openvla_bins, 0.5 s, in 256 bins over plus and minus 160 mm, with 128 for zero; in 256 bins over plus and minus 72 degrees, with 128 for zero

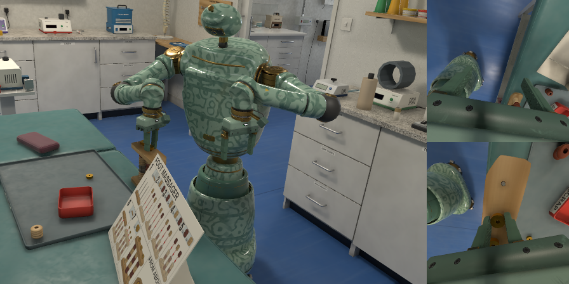R -230 16 1489, -9 92 37, -56 26 -78, 26. L 77 36 1319, -8 92 37, -83 15 -54, 95. Base. Camera 1463, 8 -92 -37

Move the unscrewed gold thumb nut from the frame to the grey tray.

128 124 126 128 128 128 46 128 128 128 128 128 128 220 128 128 128
